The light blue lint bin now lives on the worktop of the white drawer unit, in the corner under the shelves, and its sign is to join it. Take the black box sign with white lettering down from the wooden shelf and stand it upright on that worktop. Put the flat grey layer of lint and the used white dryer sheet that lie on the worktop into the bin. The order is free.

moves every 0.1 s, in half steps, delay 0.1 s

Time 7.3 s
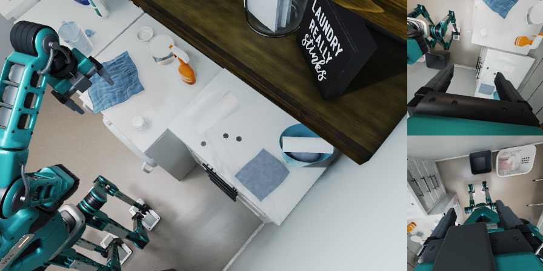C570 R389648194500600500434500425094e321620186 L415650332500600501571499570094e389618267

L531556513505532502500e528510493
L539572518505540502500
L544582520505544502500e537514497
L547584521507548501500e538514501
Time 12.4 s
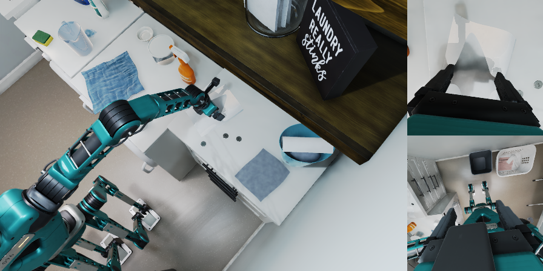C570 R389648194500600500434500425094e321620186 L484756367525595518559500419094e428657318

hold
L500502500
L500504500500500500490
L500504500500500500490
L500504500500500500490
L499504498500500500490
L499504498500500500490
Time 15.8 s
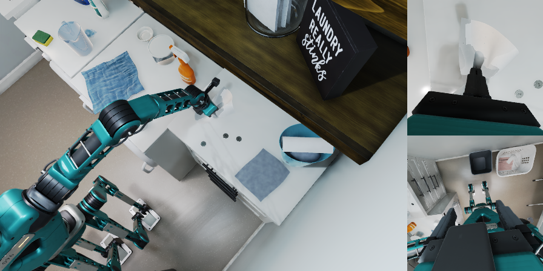C570 R389648194500600500434500425094e321620186 L483756367525595518559500419002e428657318

L503468496502500499500
L507454492504500495500
L514440488506500490500
L521430480511502486500
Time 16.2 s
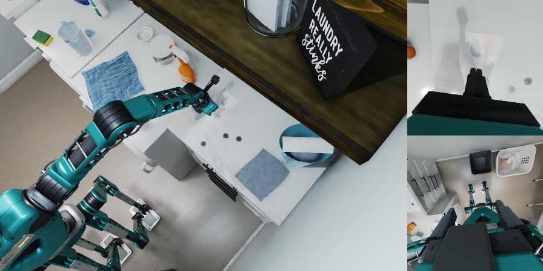C570 R389648194500600500434500425094e321620186 L485748365528594520559500419002e427653315

L527422470515502481500
L535422459516502478500
L544428450513504478500
L550436441513508478500
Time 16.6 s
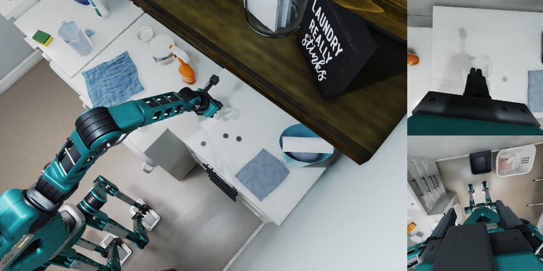C570 R389648194500600500434500425094e321620186 L491731358542586529557500418002e423641306

L554442434513508478500
L555446432513508478500
L557448431511508478500
L557446431511508478500
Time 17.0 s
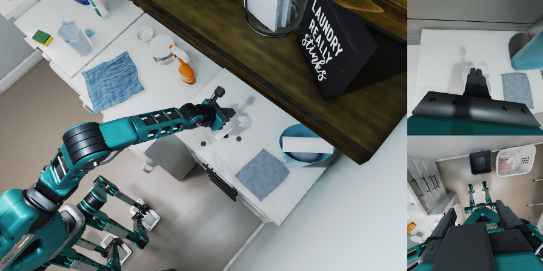C570 R389648194500600500434500425094e321620186 L503719343557574534552499415002e421635294

L556446429511510478500
L556446429511510478500
L556446429513508478500
L556446429513508478500
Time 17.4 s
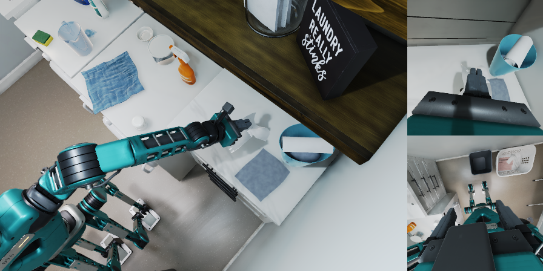C570 R389648194500600500434500425094e321620186 L516706327571560536546499411002e420634282

L554446430511508478500
L548452440511508481500
L540462450508508485500
L527474464505506488500
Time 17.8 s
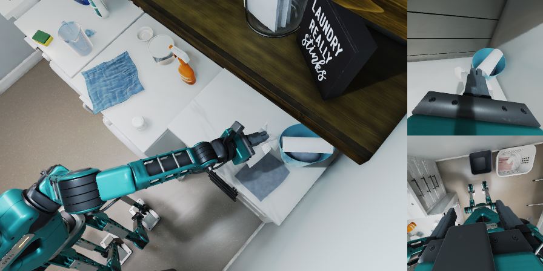C570 R389648194500600500434500425094e321620186 L526696313581546536541500409002e421636269

L517482476505502493500
hold
L504498498
hold
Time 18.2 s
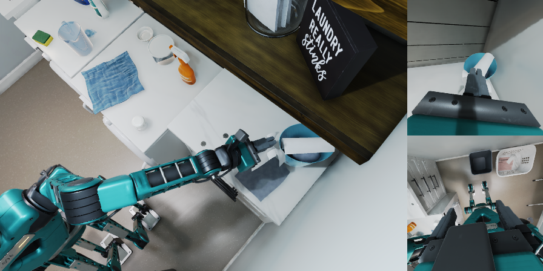C570 R389648194500600500434500425094e321620186 L530692308584541536540501408002e422639264

hold
hold
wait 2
L515496503501502497500
L534494505502504495500
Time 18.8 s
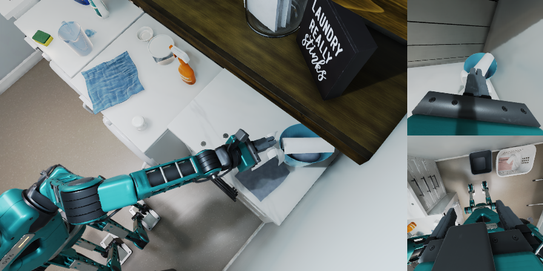C570 R389648194500600500434500425094e321620186 L530692308584541536539500408002e422639264

L561492509503506489500
L582486512504508487500
L596484516506510486500
L600484516505510484500
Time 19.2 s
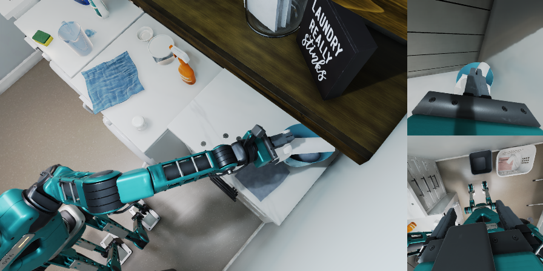C570 R389648194500600500434500425094e321620186 L545690311588533533535500406002e429645269

L592492514504510487500
L577502510503510492500
L547522505499510503500
L519544502497508515500
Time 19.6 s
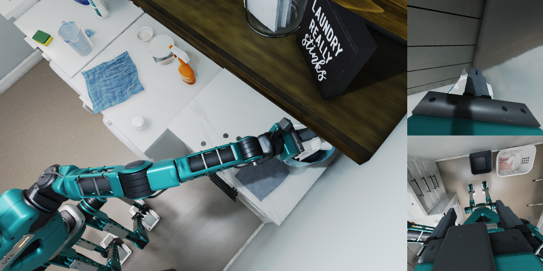C570 R389648194500600500434500425094e321620186 L563689313593526527528500404002e441665279

L499556498496508522500
L489564497493508526500
L487562496492508524500e503516510
L485556497494506523500
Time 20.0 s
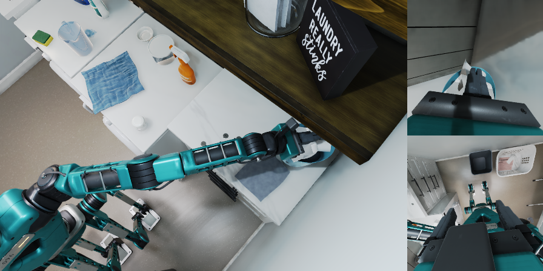C570 R389648194500600500434500425094e321620186 L563702313588542521523500403002e443672286

L484546495495506521500
L483538497496504518500
L483536497497504517500e503510496
L484536495497506517500e504514494
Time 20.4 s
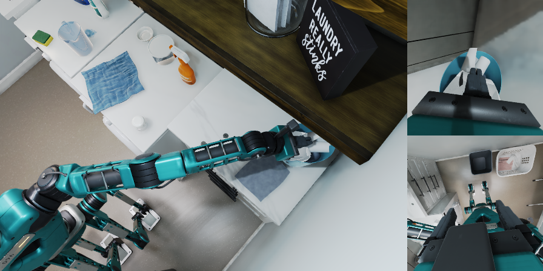C570 R389648194500600500434500425094e321620186 L560712312581556516519500402002e443674287

L486534494497506515500e502514499
L485532497498504514500e504512503
L488524499499502512500e502510504
L493514499499502507500e503506505
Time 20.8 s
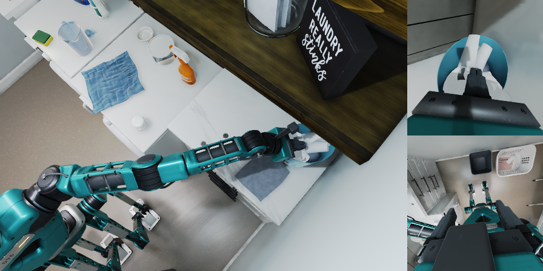C570 R389648194500600500434500425094e321620186 L556719311575565512515501401002e444677286

L496506500e502502504
L498502501498500501500e501502502
hold
L500500500
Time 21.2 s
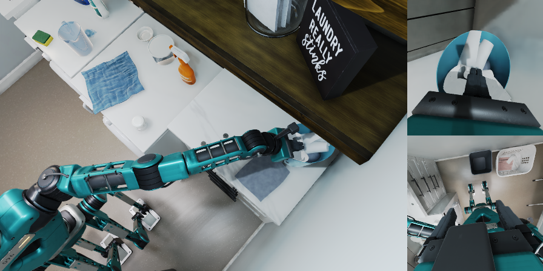C570 R389648194500600500434500425094e321620186 L556721311573567511515500401002e444678287

L500500500500500500533
hold
L500498500
L500498500
L500496500
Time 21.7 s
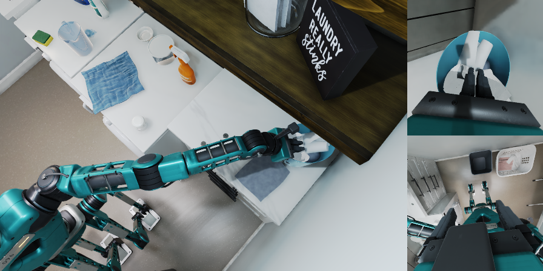C570 R389648194500600500434500425094e321620186 L556721311573567511515500401014e444678287

L500496500
L500494500
L498490501
L496484500
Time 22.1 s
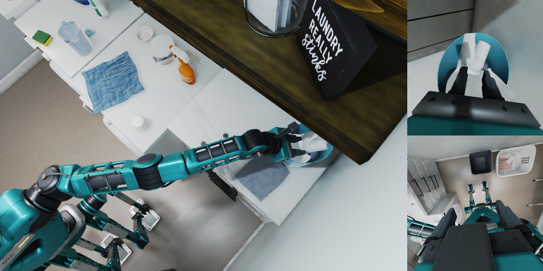C570 R389648194500600500434500425094e321620186 L556720311573567511515500401035e444678287

L490470498
L485454497500500500503
L480442497
L478440496500500500540
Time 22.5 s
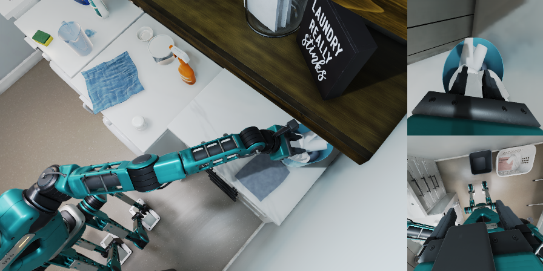C570 R389648194500600500434500425094e321620186 L553711311574567511515500401038e442668283

L468450490500498500540
L454464485500494500540
L438486475501492502539
L426514470500490504500
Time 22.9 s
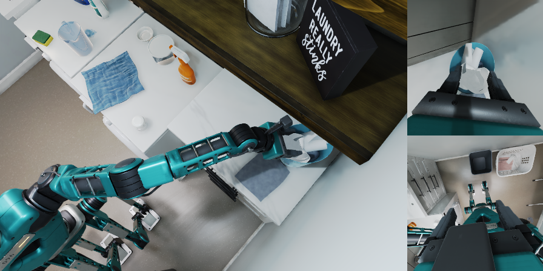C570 R389648194500600500434500425094e321620186 L546702309574567512517500401064e437656278

L434548468499490507500
L451576471498494510500
L468596473497498513500
L478606475496500513500
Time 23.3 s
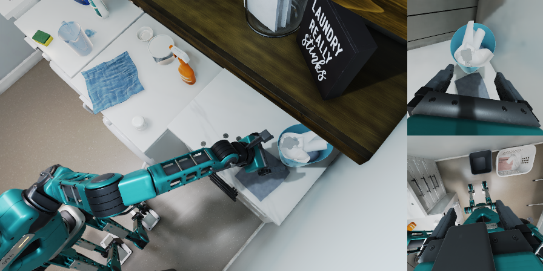C570 R389648194500600500434500425094e321620186 L532711302570570516522500403094e430647268

L483604475496500513500
L484598477497500513500
L488574481498500510500
L492548488499500507500
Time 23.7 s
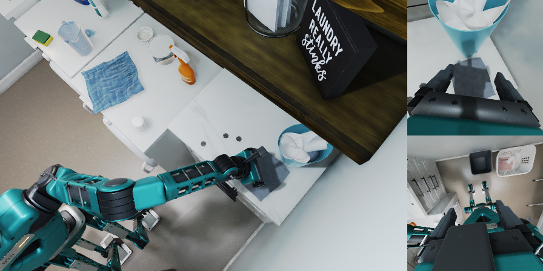C570 R389648194500600500434500425094e321620186 L528733297563577514523500403094e434655266

L495522496
L497508499
hold
hold
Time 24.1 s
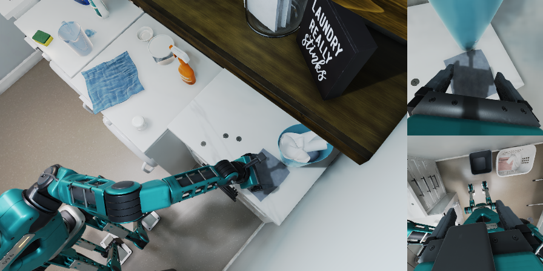C570 R389648194500600500434500425094e321620186 L527740295560579514523500403094e435658265

L503516501
L506536504
L507554505
L508556503
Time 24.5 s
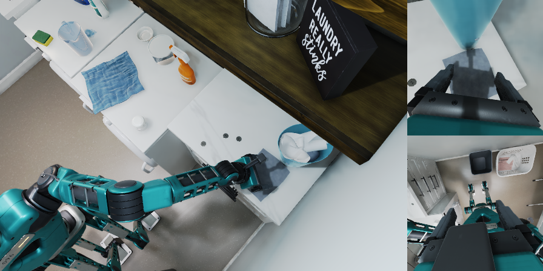C570 R389648194500600500434500425094e321620186 L527744296560579514523500403094e437660266

L504544503
L501526502
L500510500
hold
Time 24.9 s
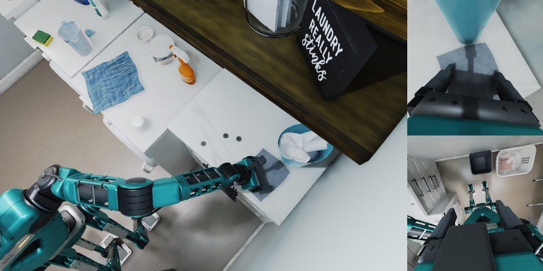C570 R389648194500600500434500425094e321620186 L528753296560579514523500403094e440666269

hold
L500500500
hold
L500504500
L500510500
L500512500
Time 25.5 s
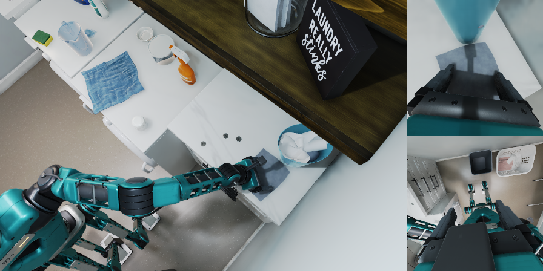C570 R389648194500600500434500425094e321620186 L529754296560579514522500403094e440667269

L500512500
L500514500
L500502500500500500500
hold
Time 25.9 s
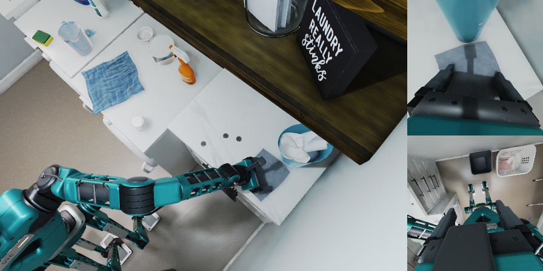C570 R389648194500600500434500425094e321620186 L529755296561578514523500403094e440668270

hold
hold
hold
hold
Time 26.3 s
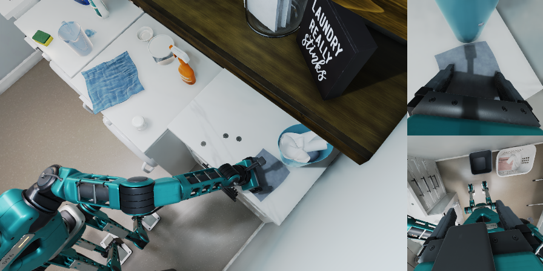C570 R389648194500600500434500425094e321620186 L529755296561578514523500403094e440667270

L500502500499500503500
L500504500
L498506501
hold
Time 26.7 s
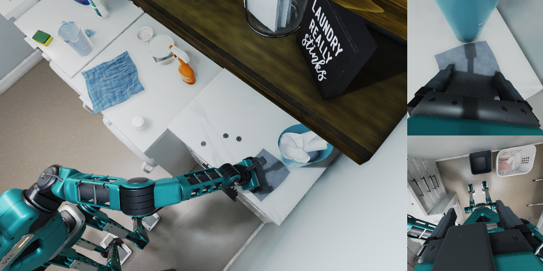C570 R389648194500600500434500425094e321620186 L529755296560579514522500403094e440668269

L500506500500500500490
L500506500500500500490
L498506501498500501490
L498506501499500503490
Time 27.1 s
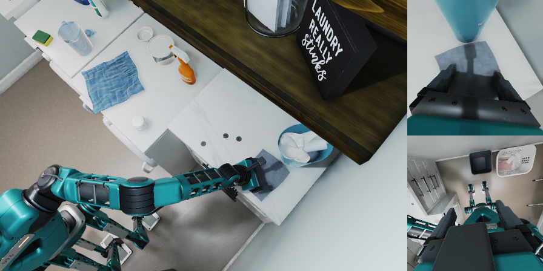C570 R389648194500600500434500425094e321620186 L529755296561578514522500403085e440667269

L498506501501500502490
L500506500500500500490
L500506500498500501490
L498506501499500503490
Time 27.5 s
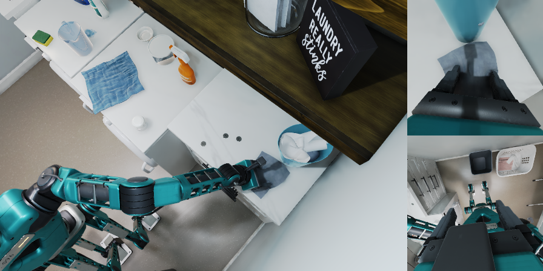C570 R389648194500600500434500425094e321620186 L529755296561578514522500403066e440667270

L498506501501500502490
L500506500500500500490
L500506500498500501490
L498506501498500501490
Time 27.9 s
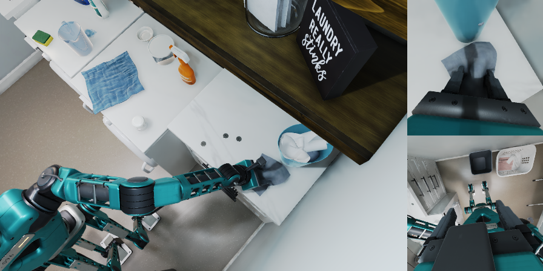C570 R389648194500600500434500425094e321620186 L529755296560578514522500403046e440667269

L498506501501500502490
L500506500501500502490
L500506500498500501490
L498506501498500501490
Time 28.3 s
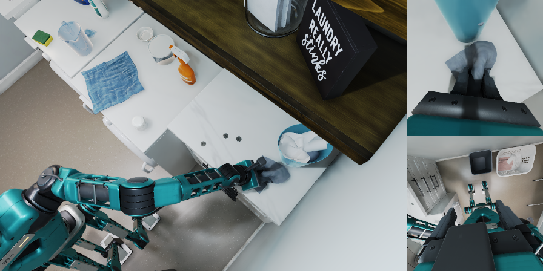C570 R389648194500600500434500425094e321620186 L529755296560578514522500403027e440668269

L498506501501500502490
L500506500501500502490
L500506500498500501492
L498506501498500501494
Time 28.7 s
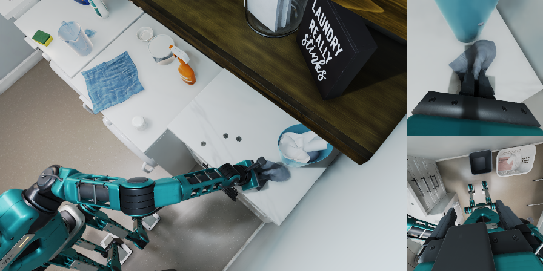C570 R389648194500600500434500425094e321620186 L529755296560579514522500403010e440668269

L498506501501500502495
L500506500501500502500
hold
hold
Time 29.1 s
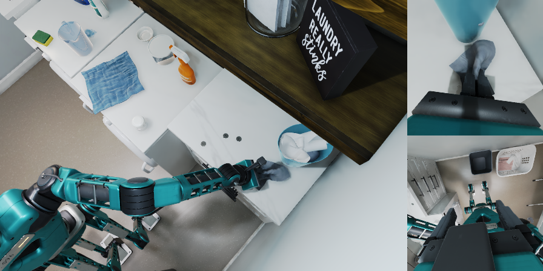C570 R389648194500600500434500425094e321620186 L529755296560579514522501403009e440668269

L498502501
L498496501
L497484499
L497470499499500498500
L497452499502500495500
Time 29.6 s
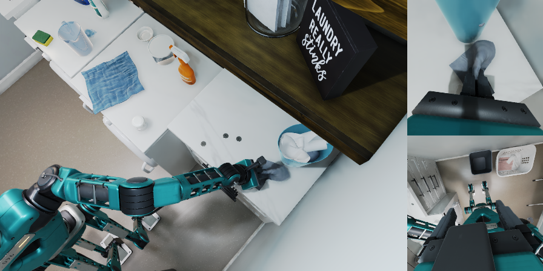C570 R389648194500600500434500425094e321620186 L528754296560579514522500403009e440666269

L497438499502500490500
L497422499502500486500
L496412502504500482500
L497404508505498479500
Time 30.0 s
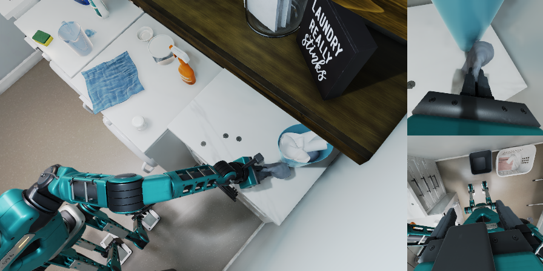C570 R389648194500600500434500425094e321620186 L528740296565574515522500403009e435655271

L500402513506496477500
L502400521506494477500
L503402528507494478500
L506402533507494478500
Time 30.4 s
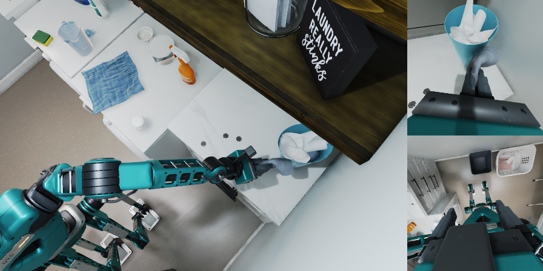C570 R389648194500600500434500425094e321620186 L527719299577561520525500403009e427641277

L507406535507492478500
L505418531505492479500
L504432525503494485500
L504452521503496489500e485488514
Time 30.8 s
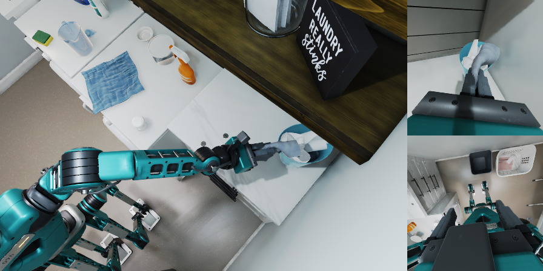C570 R389648194500600500434500425094e321620186 L529698306584547526530500405009e420634281

L504468512503498492500e491492513
L501486506e496496506
Le498498501
hold
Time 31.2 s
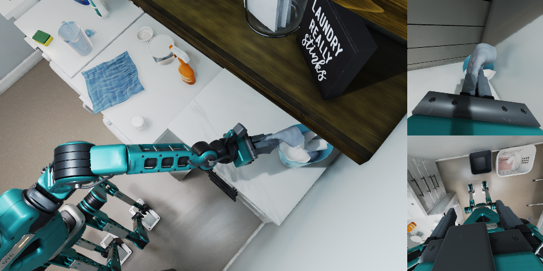C570 R389648194500600500434500425094e321620186 L529690309586542529532500405009e418632283

hold
hold
hold
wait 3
L517498503501500497500
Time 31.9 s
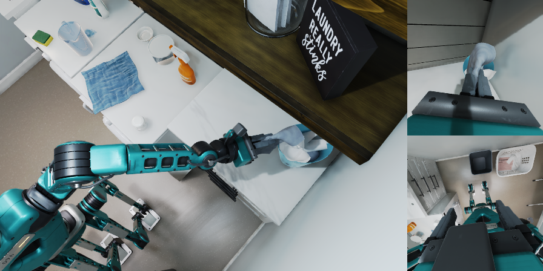C570 R389648194500600500434500425094e321620186 L529690309586542529531500405009e418632283

L539496505502500495500
L567496508503502489500
L590492514504502487500
L600490521505502484500
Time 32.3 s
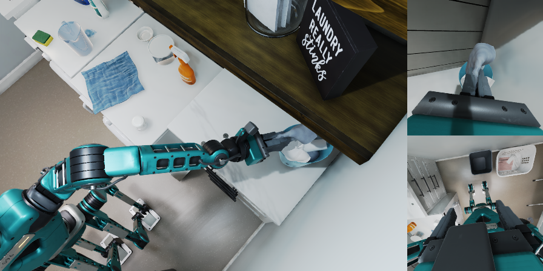C570 R389648194500600500434500425094e321620186 L540690311589536529531500405009e424637283

L602490520505502484500
L587494521503502487500
L573500510502504490500
L552516500500504500500
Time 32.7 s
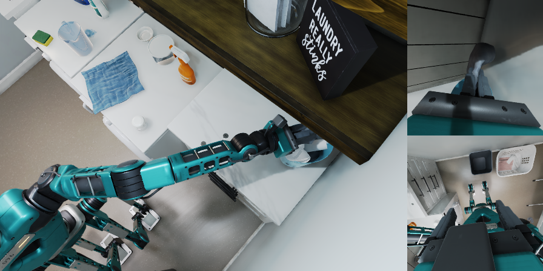C570 R389648194500600500434500425094e321620186 L560688315592527528529500404009e438659278

L528544493497506513500
L504562491495508521500
L491566496493508526500
L484564495491508527500
